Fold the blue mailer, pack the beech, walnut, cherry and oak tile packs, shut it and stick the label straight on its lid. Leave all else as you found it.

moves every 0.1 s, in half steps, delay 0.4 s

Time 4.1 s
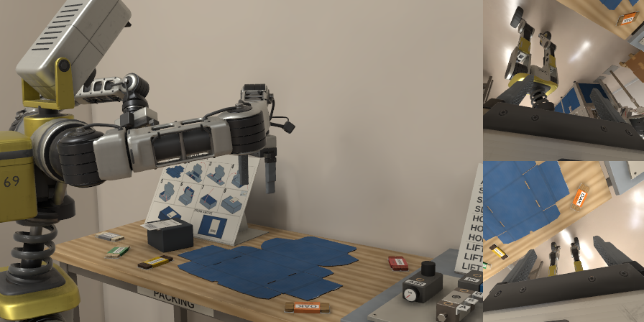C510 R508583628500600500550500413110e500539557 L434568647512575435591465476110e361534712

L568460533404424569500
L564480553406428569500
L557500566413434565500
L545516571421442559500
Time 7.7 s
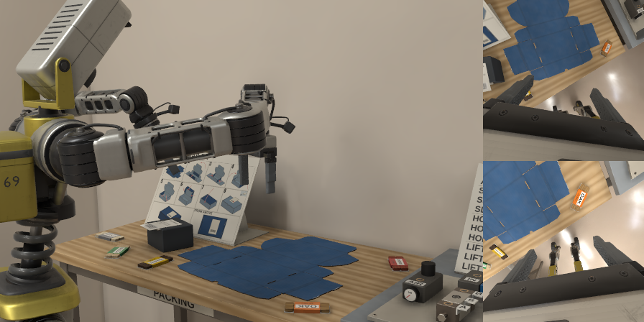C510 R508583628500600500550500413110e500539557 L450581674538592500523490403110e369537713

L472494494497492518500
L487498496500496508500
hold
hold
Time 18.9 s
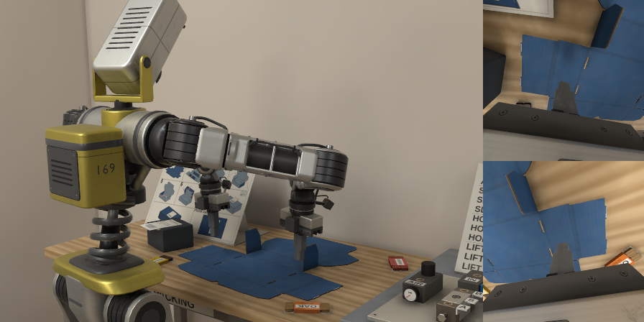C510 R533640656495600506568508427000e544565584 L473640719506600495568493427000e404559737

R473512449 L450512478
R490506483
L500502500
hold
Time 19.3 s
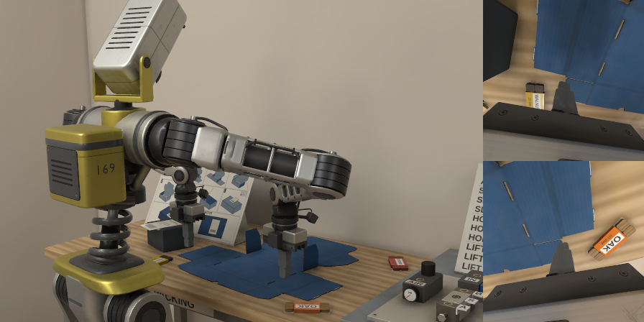C510 R522645637500600501568501427000e543566572 L453645711501600500568499427000e393561737

hold
hold
R501526502e501506511 L504528499e515508498
R501552504e499516518 L507552498e524520496
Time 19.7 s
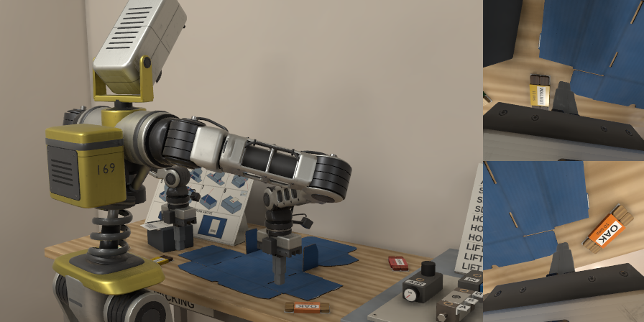C510 R521646635500600500568500427000e543566570 L451646710500600500568500427000e391561737

R499552504 L505552497
R497536503 L502536499
R498518501 L501518498
L501506498
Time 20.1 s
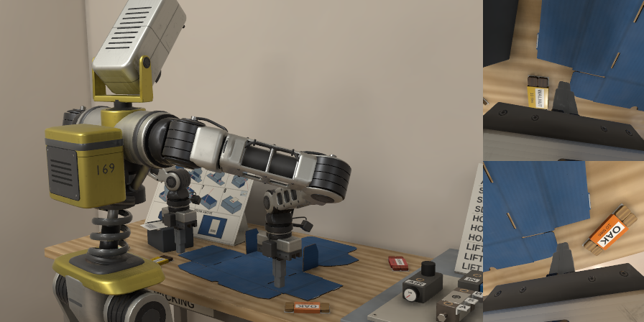C510 R521651635500600500568500427000e543568573 L452651710500600500568500427000e394563737

R495502505 L506502493
R491500510 L509502490
L509502490
R496500505500500500500 L506500493
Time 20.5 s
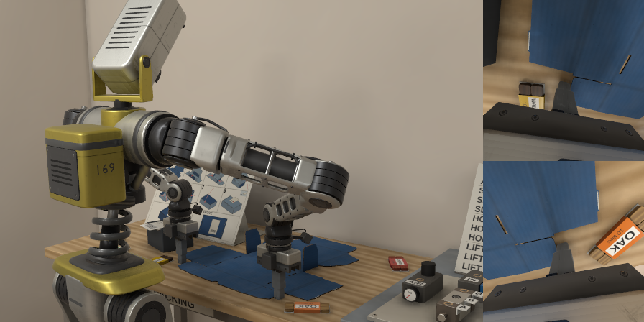C510 R521656636500600500568500427000e542570574 L452656709500600500568500427000e396565737

R496492505 L506492493
R496482505 L506482493
R494472507 L506472493
R492470508 L508470492
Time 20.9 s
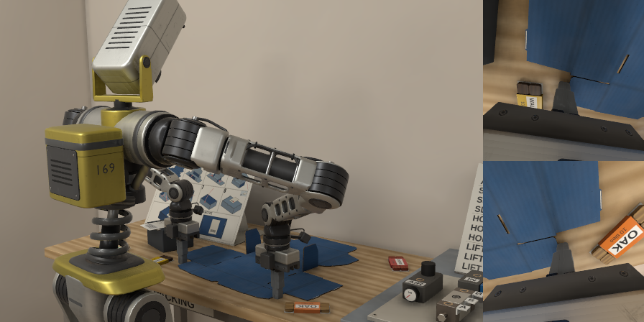C510 R520656637500600499568499427000e542571575 L453656709499600501568501427000e397566736

R491472510 L509472490
R491476510 L509474490
R492484508 L508484492
hold
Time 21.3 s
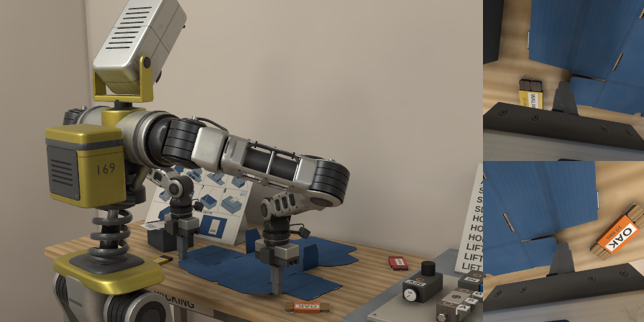C510 R519651637501600499568499427000e543569575 L454651708499600501568501427000e396564737

hold
hold
R506512493 L494512507
R514526485 L485526517
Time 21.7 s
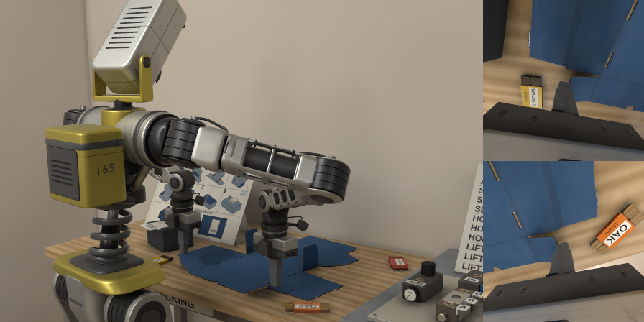C510 R519648638501600499568499427000e543568575 L454648707499600500568501427000e397563737

R514534485 L486534515
R506534493 L494534507e504506499
R502522499 L498522501e509506498
R500506500 L502506501
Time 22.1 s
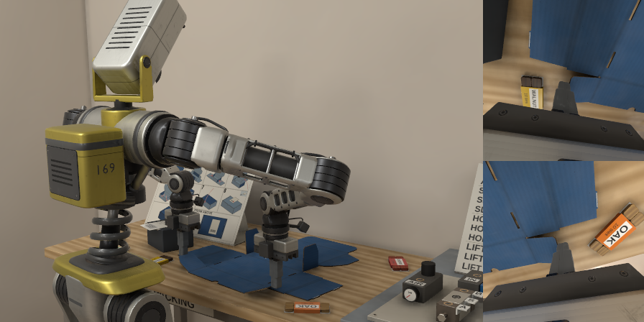C510 R520651636500600500568500427000e542569573 L453651709500600500568500427000e395564737

R492498506 L506498493
R486496513 L512496487
R490488512505500504500 L511488489497500497500
R493478509510500509500 L508476492492500492500
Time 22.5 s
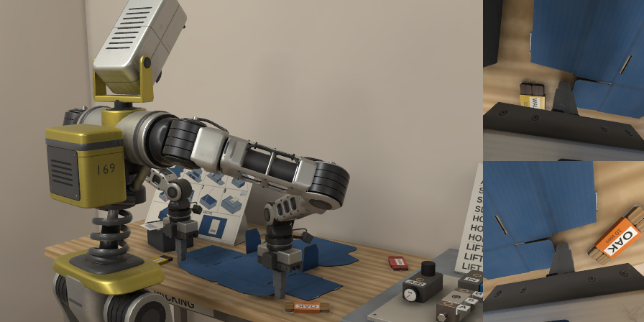C510 R521655635500600500568500427000e542570573 L452655710500600500568500427000e395565737

R489466511513500512500 L512466487487500486500
R485462517513500512500e503480482 L515462483485500486500
R479460523515500514500e503480488 L521462477485500486500
R474464528515500514500 L526464472485500486500
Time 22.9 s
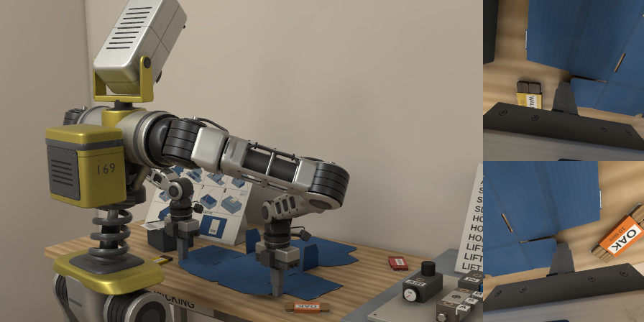C510 R519653637497600503568504427000e542570572 L454653708502600498568497427000e395564737

R468468535515500513500 L532468465485502486500
R464474540515500513500 L535474462485500487500
R462482539513500512500 L538482461487500488500
R462492539511500511500 L538492461489500489500e523506500
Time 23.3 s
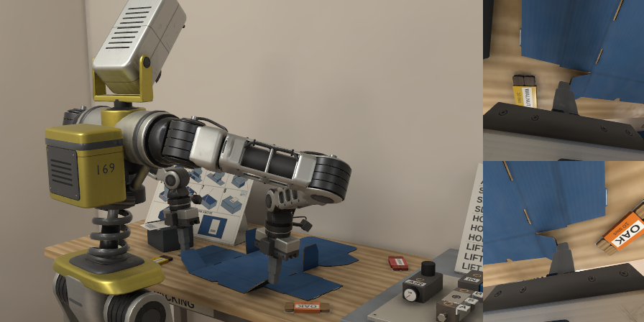C510 R516645641488599512567517428000e542566569 L457645704512599488567483428000e390562737

R464504540510500509500 L538504461490500491500
R464514540508500508500 L535514462493500494500
R467524537507500506500 L532526465493500494500
R471534531507500506500 L529534469493500494500
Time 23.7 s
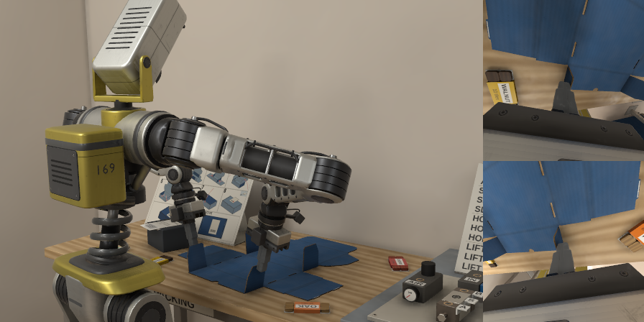C510 R508641649480596522565530430000e543568572 L465641695520595478565470430000e393563737

R477540525 L523538475
R483540516 L517538482499500498500
R489534511 L511536489
R492528506e496510513 L506528493
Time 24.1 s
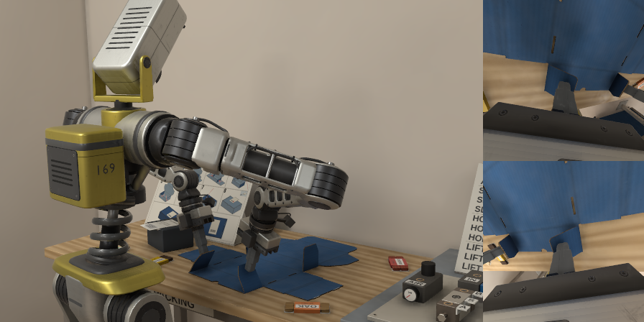C510 R501646657475593527563537432000e541573579 L472646688525593473563463432000e400568736

R497516503 L503516497
R502502499 L500502500
R511472491497500497500 L491472510503500503500e493476509
R523440477493500494500 L480440521507500506500e481452517
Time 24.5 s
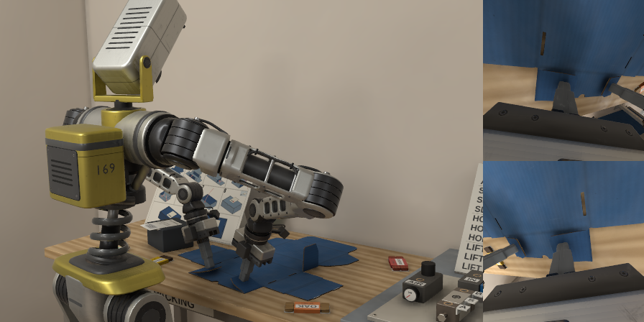C510 R498653660474593527563537432000e540578583 L475653685525593472563462432000e404573734

R532424465492500492500 L468426535510500509500
R539430457489500489500 L459430543511500511500
R541444455483500485500 L459442545514500516500
R538458467480500484500 L459456536517504519500
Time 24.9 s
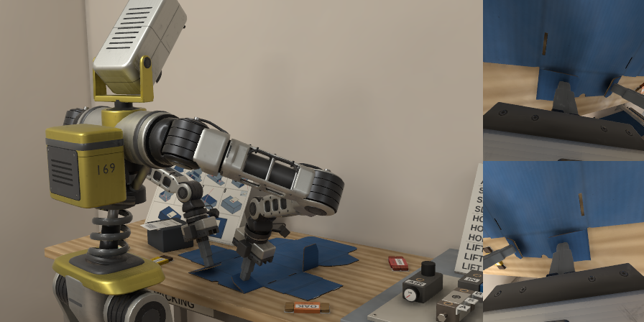C510 R500647658477594525564534431000e542574581 L473647687524594475564465431000e403568736

R534480513485500487500 L459478497520522516500
R527500561490500491500 L458496457521540514500
R522512585492500492500e496502596 L459506439521550514500
R521516589492500492500 L462504442520548512500
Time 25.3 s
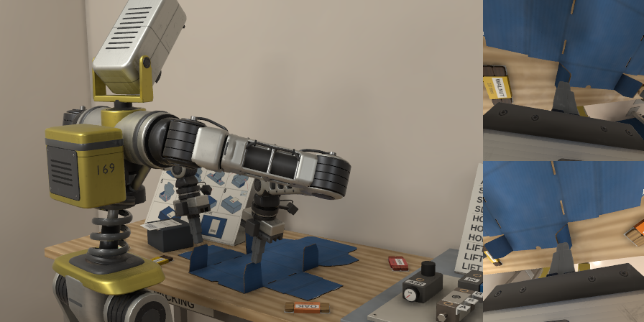C510 R508634649487598515567520428000e544565576 L464634696513598485566480428000e397559738

R522520587493500494500 L477502464510530507500e543496493
R520522584495500495500 L491500487
R520526584494500492500
R520528584494500492500
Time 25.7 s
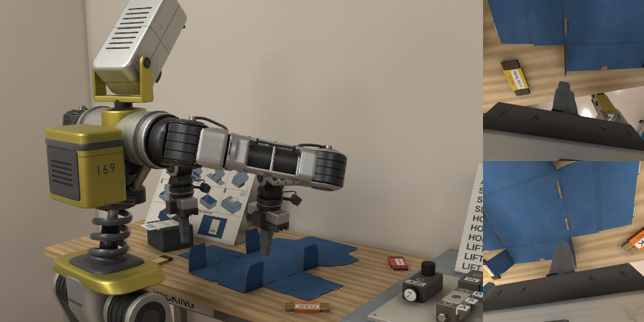C510 R514636665493599508567510427000e543565595 L456634685501600499539498408000e408559737

R521532583495500495500
R521532574495500495500
R512520545
R504506516
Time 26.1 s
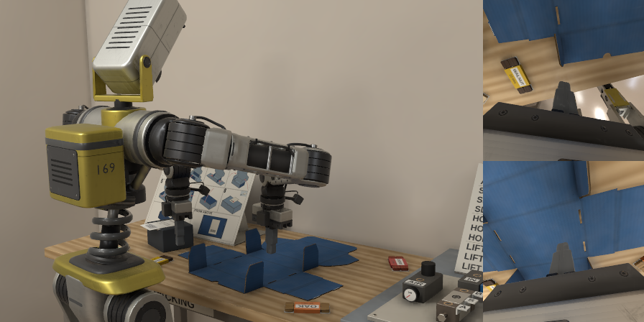C510 R519641684497600502568503427000e536568614 L454634684500600500535500406000e410558736

R502502501
hold
hold
hold
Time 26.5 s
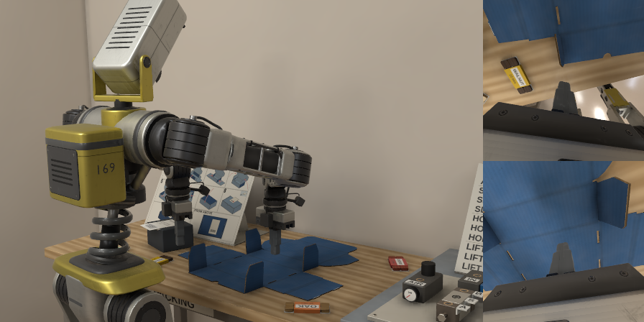C510 R522645694499600500568500426000e529571625 L454634684500600500536500407000e410558736

R500518500500500500540 L500514500
R498536501500500500540 L501528502
R496544501500500500540 L501538502
R500544500501500498540 L503540503
R500540500501500498540 L507536506
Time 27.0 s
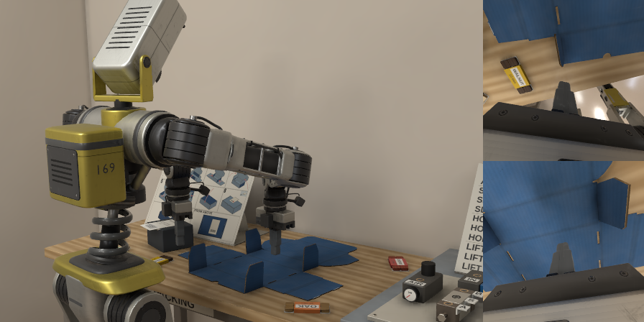C510 R522646694500600500568500426000e529571625 L454634684500600500536500407000e410558736

R500532500500500500530 L510528509
R498528499 L511514513
L515500514
L520484516
